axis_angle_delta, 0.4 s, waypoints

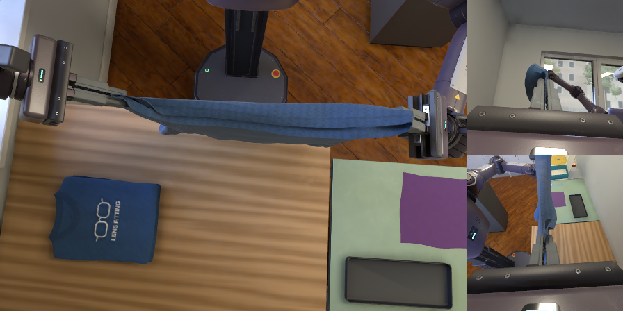R 488 -205 1554, 0 80 -60, 100 -1 -1, 3. L 490 239 1534, -1 -80 61, -100 1 0, 3. Base. Camera 644 -22 2074, -14 0 -99, -5 100 1

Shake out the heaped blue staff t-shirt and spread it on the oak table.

right position: -8.0 -0.6 -8.2; rotation: 0.95 -0.27 0.15 0.2; gripper: 0.0
left position: -8.0 -0.4 -8.1; rotation: 0.24 -0.35 0.91 0.2; gripper: 0.4
base: 0.0 0.0 0.0
